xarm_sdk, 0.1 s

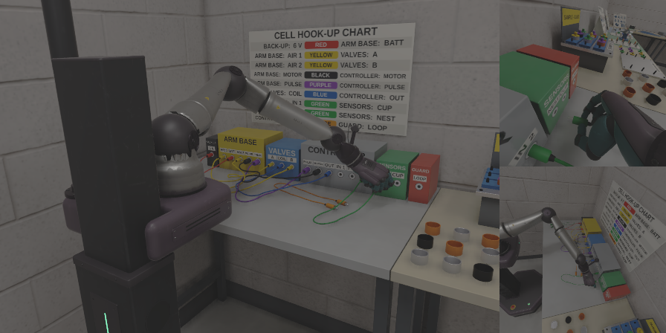R 679 -272 46, 46 0 -89, -1 -100 0, 2, tips 17 34 106, 19 57 108, 7 45 63, -10 42 56, -22 42 51. Base. Camera -544 -619 509, 79 54 -29, 56 -83 -4
arm.set_servo_cartesian([679.3, -272.3, 46.2, -179.8, -27.5, -0.5])
arm.set_gripper_position(18)
arm.move_thumb(17.2, 33.9, 106.3)
arm.move_index(18.9, 56.8, 108.3)
arm.move_middle(6.7, 44.9, 62.5)
arm.move_ring(-10.4, 42.1, 56.1)
arm.move_little(-21.9, 41.5, 51.3)
base.move(0.0, 0.0, 0.0)

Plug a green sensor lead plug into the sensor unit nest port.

arm.set_servo_cartesian([688.7, -272.3, 46.6, -179.9, -27.4, -2.3])
arm.set_gripper_position(0)
arm.move_thumb(19.6, 52.8, 95.1)
arm.move_index(22.4, 37.9, 95.1)
arm.move_middle(6.7, 44.9, 62.4)
arm.move_ring(-10.6, 42.3, 55.8)
arm.move_little(-21.5, 41.5, 51.3)
